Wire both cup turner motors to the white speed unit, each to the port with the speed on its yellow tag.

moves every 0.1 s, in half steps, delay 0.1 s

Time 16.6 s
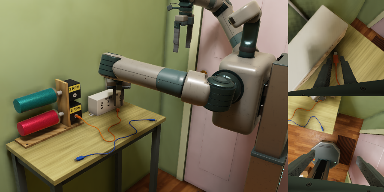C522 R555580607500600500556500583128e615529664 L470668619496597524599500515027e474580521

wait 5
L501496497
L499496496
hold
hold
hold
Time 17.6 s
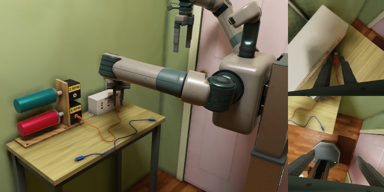C522 R555580607500600500556500583128e615529664 L470668619496597524599500515027e474580520

L501510497
L501522497
L501536497
L502542499
L502538499
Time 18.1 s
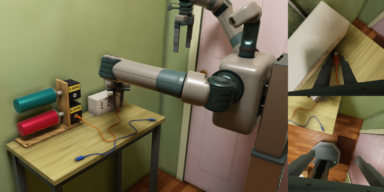C522 R555580607500600500556500583128e615529664 L470672619496597524599500515027e474583521

L502530499
hold
L502510496
hold
hold
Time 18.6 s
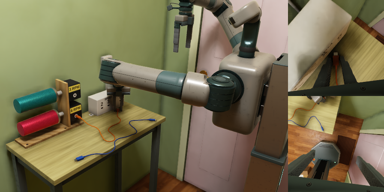C522 R555580607500600500556500583128e615529664 L470677619496597524599500515027e474586521

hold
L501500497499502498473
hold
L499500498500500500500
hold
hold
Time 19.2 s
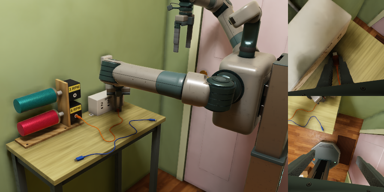C522 R555580607500600500556500583128e615529664 L470677619497597524599500515017e474586521

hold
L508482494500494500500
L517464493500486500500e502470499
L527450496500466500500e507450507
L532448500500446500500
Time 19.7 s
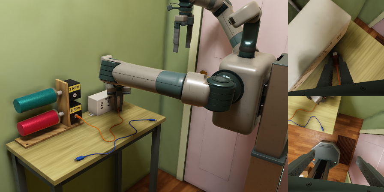C522 R554580607500600500556500583128e615529664 L471674619495597524598500519017e474582521

L538456510500432500500
L541466518500426500500
L540478526500426500500
L535486534500430500500
L523496537500444500500e540496565
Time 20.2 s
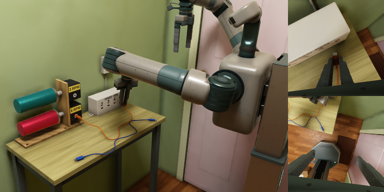C522 R555580607500600500556500583128e615529664 L479667622485597519579500561017e479574530

L510500536500460500500
L500502529
L495502518
L494502509
L497500502503500501500
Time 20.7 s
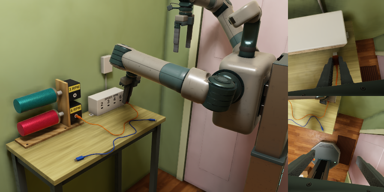C522 R555580608500600500556500583128e615529664 L480667629481597515563500577017e484575538

hold
hold
hold
L496498501
L489498505
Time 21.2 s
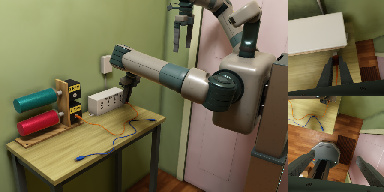C522 R555580607500600500556500583128e615529664 L480667629481597516564500577017e484575537

L486498507500498500500
L487496509
L490496507
L490496507
L490496507501500502500
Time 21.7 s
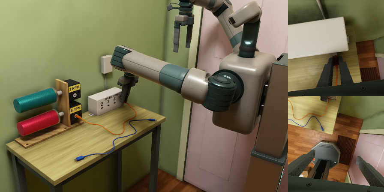C522 R555580607500600500556500583128e615529664 L477667631481597515563500578017e485576539

L487496509
L487496509502500503500
hold
hold
hold
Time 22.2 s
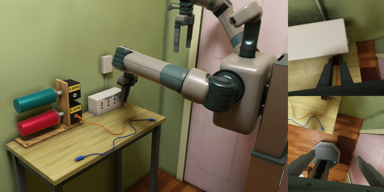C522 R555580607500600500556500583128e615529664 L477667631481597515563500578017e485577540

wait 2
L487498509505500504500
L482498512506500505500
L477498516507500507500
L475498520
L476496519507500507500
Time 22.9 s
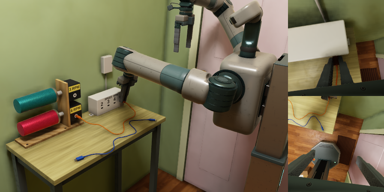C522 R555580607500600500556500583128e615530664 L476667632481597515563500578017e485578540

hold
hold
hold
L492498506505500504500
L502498496503500501500e497492495
L504498495
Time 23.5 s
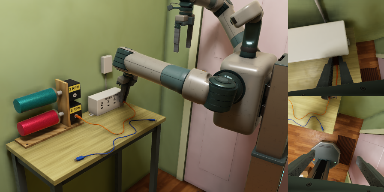C522 R555580607500600500556500583128e615530664 L476667632481597515563501578017e486578540

L504498495502500499500
hold
hold
hold
hold
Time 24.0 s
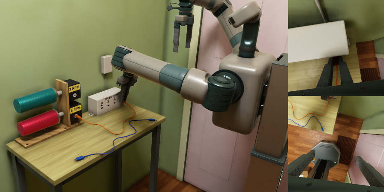C522 R554580608500600500556500583128e615529664 L476667632481597515563500578017e485577540

L502498496500500500515
hold
hold
L502496496
L507486493
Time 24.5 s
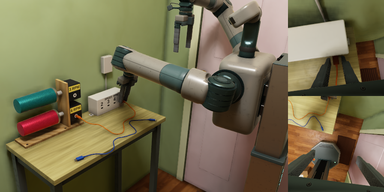C522 R555580607500600500556500583128e615529664 L476667632481597515563500578032e485577540

L518468483
L530452472500512500500
L542444462500530500500
L547446456499550498497
L546454454499562498500e472472444
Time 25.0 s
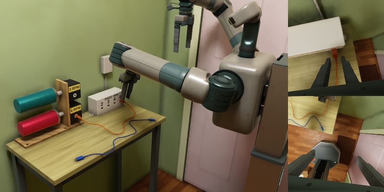C522 R555580607500600500556500583128e615529664 L482659627483597518572500569029e482570534

L544466455499570498500e473482446
L544472458499572498500e474490448
L546478457499574498500e474500448
L546480457499572498500e477504455
L547484456499572498500e478508457
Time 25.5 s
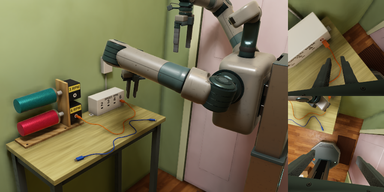C522 R555580607500600500556500583128e615530664 L491654619494597523596500526029e477567522

L547488456499572498500e481508462
L546492454499574498500e481514462
L546494454498574501500
L546496454498574501500
L548498453498574501500
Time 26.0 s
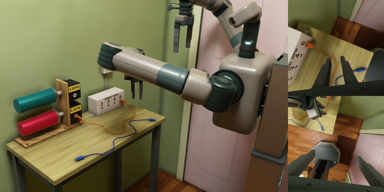C522 R554580607500600500556500583128e615530664 L500652610505597522597500476029e474569515

L546500454499572498500
L546502454499572498500
L546506454500572500500e493520490
L546510454498574501500e495520496
L547514456498574501500e496518498
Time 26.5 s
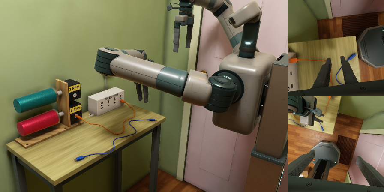C522 R554580607500600500556500583128e615530664 L509653601515597516573500432029e471573511

L546518457498574501500e498522504
L542526459500574500500
L540532463500574500500
L533540467500572500500
L528546474498572501500
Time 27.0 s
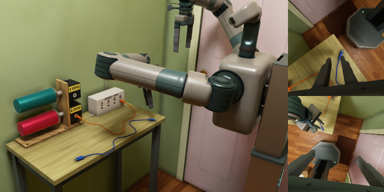C522 R554580607500600500556500583128e615530664 L517659594521598507530500405029e471578512

L520548479498564501500
L513542487500556500500e507528524
L506532491500542500500e505524518
L504522495500528500500e505512514
L502512496501516502500e503512508
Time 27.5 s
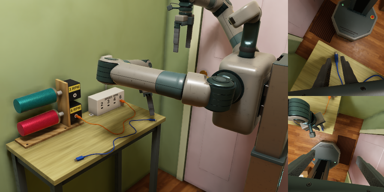C522 R555580607500600500556500583128e615529664 L520667591521598498493499400029e472584516

hold
hold
hold
L502498499500500500500
hold
L502500499
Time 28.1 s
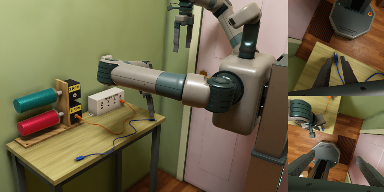C522 R555580607500600500556500583128e615530663 L520668591521598498490500400029e472584517

L501510497
L501522497
L501534497
L501540497
L501538497
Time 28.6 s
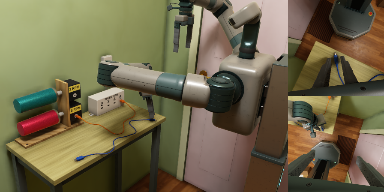C522 R555580607500600500556500583128e615530663 L520672591521598498490500400029e472588517

L501530497
L502518499
L502510499
hold
hold
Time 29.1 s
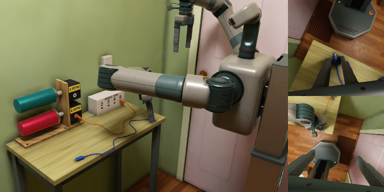C522 R555580607500600500556500583128e615530663 L520677591521598498490500400029e472591517

L501500497500502500471
hold
hold
hold
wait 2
L499474496500498500500
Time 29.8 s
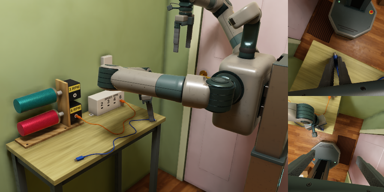C522 R555580607500600500556500583128e615530663 L520677591521598498489500401012e472591517

L494446495500492500500e497466492
L482416491500474500500e491446472
L468402485500454500500e487436456
L455406480500436500500e482440435
L444412478500428500500e484442431
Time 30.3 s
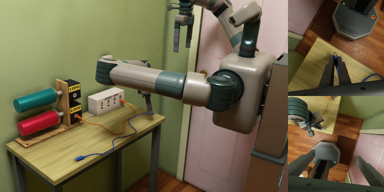C522 R555580607500600500556500583128e615529664 L516663590521598502510500400012e470581511

L434424475500426500500e484452424
L426434470499426498500e486454420
L422444468500424500500e488462419
L417452467500424500500e491468424
L416458466500424500500e494474427
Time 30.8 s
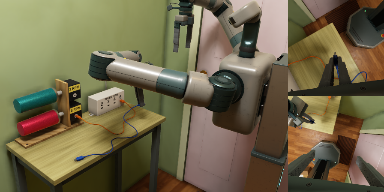C522 R554580607500600500556500583128e615529664 L501650584517598512559500419012e468571495

L412464463500426500500e496478430
L410468465500426500500e498478433
L407472464498426501500
L407474464498424501500
L407478464498424501500
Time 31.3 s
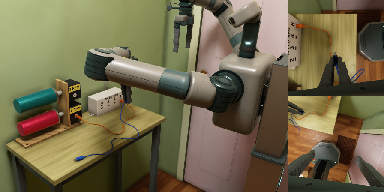C522 R554580607500600500556500583128e615530664 L483643577509598519591499459012e467567481

L407480464501424502500
L407482464501424502500e503486459
L406482465501426502500e505484465
L407482467500426500500
L408482468498426501500
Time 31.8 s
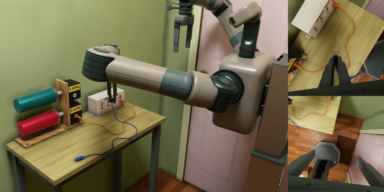C522 R554580607500600500556500583128e615530664 L464640570498598521599499511012e468564471

L406482470498424501500
L405482471499424503500
L403482472499424503500e502488503
L401482476501426502500e502486513
L400482481501430502500
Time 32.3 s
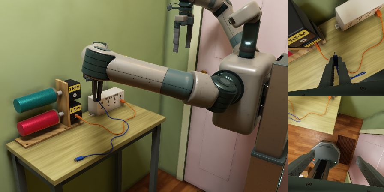C522 R554580607500600500556500583128e615529664 L444637564488598517581500559012e469562470

L408484490500446500500
L420488499500466500500
L442492503
L464494508499494503500
L482496505
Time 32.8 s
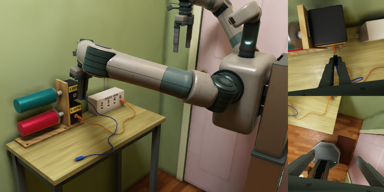C522 R554580607500600500556500583128e615529664 L429635564485598513564499577012e469562475

hold
hold
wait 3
L503498501502500499500
L504498502
hold
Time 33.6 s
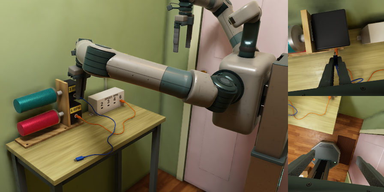C522 R554580607500600500556500583128e615529664 L428635564484598513563500577012e469562475

hold
hold
L499496503
L495496506
L490496510
L490496510
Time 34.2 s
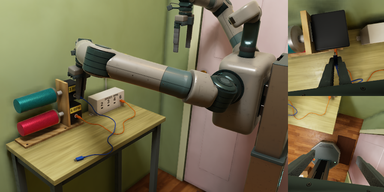C522 R554580607500600500556500583128e615529664 L427635565484598514563499577012e468562476

L490498510
L491498508
L490498507499498503500
L488496511
L490498510502500503500
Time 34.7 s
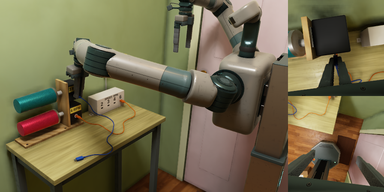C522 R554580607500600500556500583128e615529664 L425635566484598513563500578012e468563479

L493498507502500503500
hold
hold
hold
L490498510503500505500
L486498515e502498513
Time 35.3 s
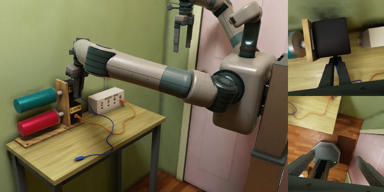C522 R554580607500600500556500583128e615529664 L424635567484598513563500578012e468563480

L486498515
L488496511503500505500
hold
L488498511
hold
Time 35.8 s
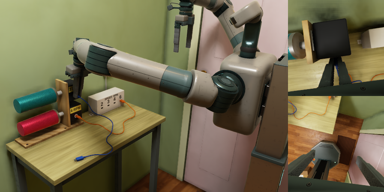C522 R555580607500600500556500583128e615530664 L424635567483598513563500578012e469562481

hold
L496498505504500502500
L503498498500500500500
L505498497
hold
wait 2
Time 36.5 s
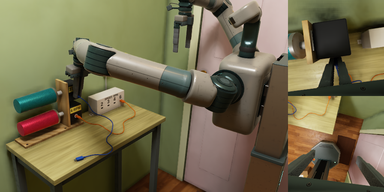C522 R554580607500600500556500583128e615530664 L424635567483598513563500578012e468562480

L504498499502500499515
hold
hold
hold
L503494498
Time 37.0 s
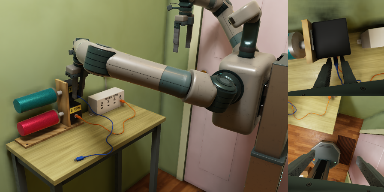C522 R554580607500600500556500583128e615529664 L424635567484598513563500578027e468562480

L511480485
L521466466500498500500
L531462432500486500500
L537472402500472500507e511478410
L538492379500458500500e514484396
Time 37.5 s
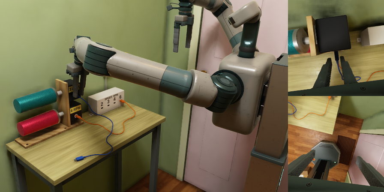C522 R554580607500600500556500583128e615529664 L427631561483598513560500580028e470559470

L536512369500446500500e515494395
L532528366500440500500e516506397
L529538369498438501500e517516404
L526544371498436501500e519520407
L526550371498436501500e519526412
